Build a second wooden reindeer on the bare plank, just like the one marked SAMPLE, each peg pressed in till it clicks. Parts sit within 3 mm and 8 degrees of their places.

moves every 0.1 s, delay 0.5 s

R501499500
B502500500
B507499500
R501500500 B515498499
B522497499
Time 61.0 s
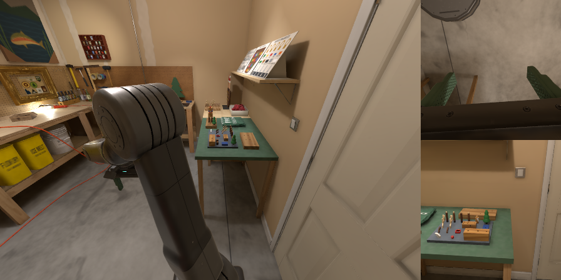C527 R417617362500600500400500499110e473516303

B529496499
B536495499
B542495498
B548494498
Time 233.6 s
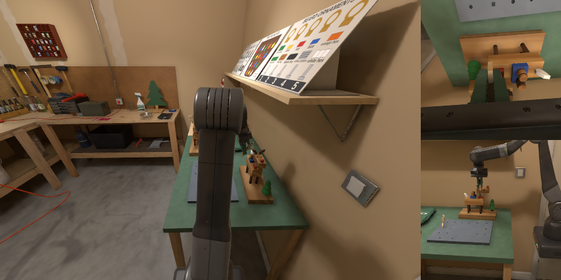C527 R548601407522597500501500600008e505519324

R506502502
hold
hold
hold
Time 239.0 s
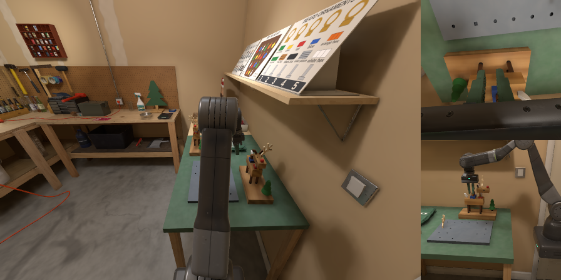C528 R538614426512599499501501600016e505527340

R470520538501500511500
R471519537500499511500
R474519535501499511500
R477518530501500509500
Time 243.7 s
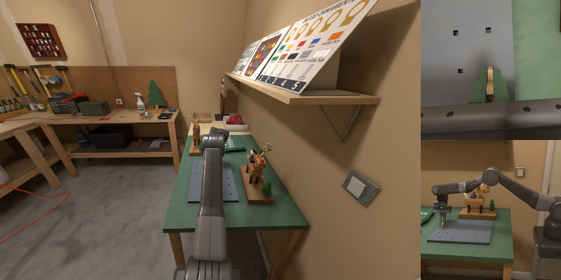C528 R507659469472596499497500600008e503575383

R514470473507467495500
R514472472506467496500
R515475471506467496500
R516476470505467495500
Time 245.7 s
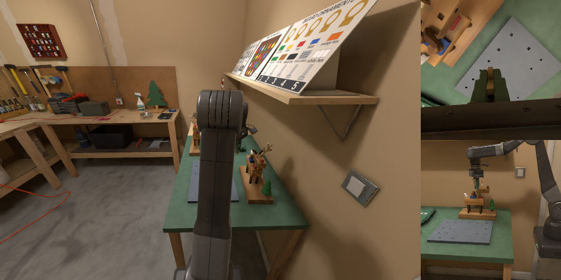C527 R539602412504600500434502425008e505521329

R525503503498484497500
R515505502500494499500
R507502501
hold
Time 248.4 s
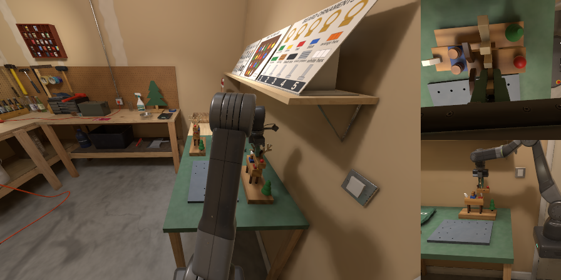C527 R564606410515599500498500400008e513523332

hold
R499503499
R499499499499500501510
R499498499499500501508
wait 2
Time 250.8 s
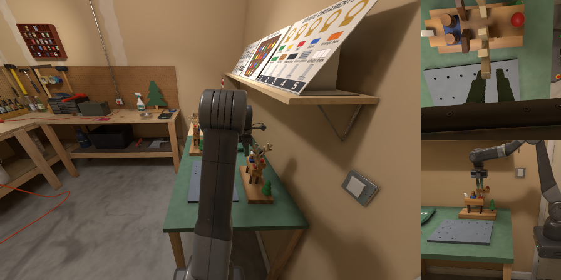C528 R547605409515599499498500400016e506521327

R489489473500500506500
R494493483500500504500
R497497492
hold
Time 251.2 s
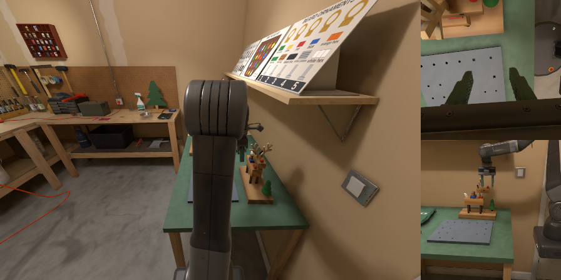C527 R537598392510600500498500400056e502514309

hold
hold
hold
hold
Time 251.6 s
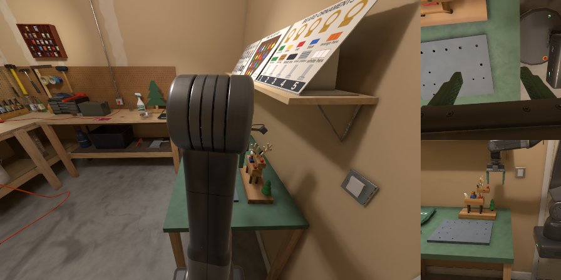C527 R532593380501600501498501400090e500512296

hold
R500500500
hold
hold
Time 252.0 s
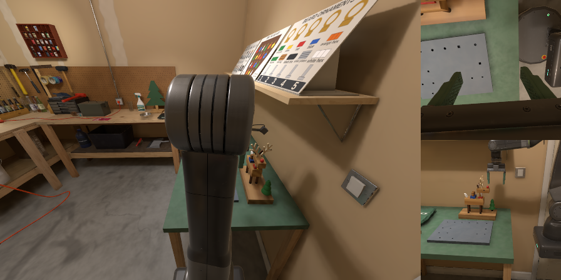C527 R532593380500600500498500400090e500512296

hold
hold
hold
hold
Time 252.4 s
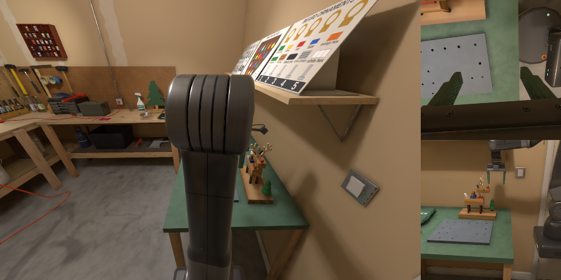C527 R532593380500600500498500400090e500512296

hold
hold
hold
hold
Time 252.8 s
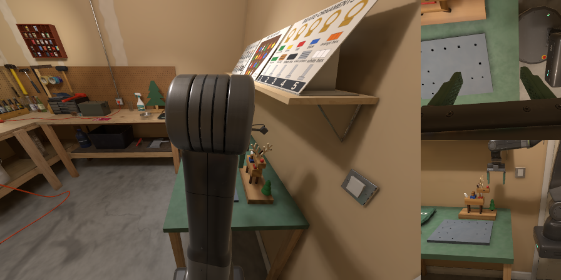C527 R532593380500600500498500400090e500512296

done
